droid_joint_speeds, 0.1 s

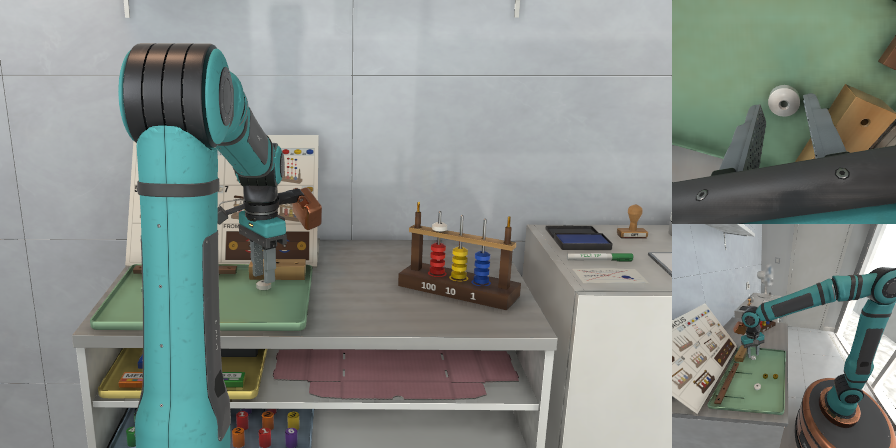R joints -12 3 114 0 63 51, 637 118 39, 0 0 -100, 63 78 0, 36. Camera -659 -412 599, 91 27 -31, 28 -96 0

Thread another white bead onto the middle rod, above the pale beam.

[0.00, 0.03, 0.05, 0.00, -0.09, 0.00, 0.67]
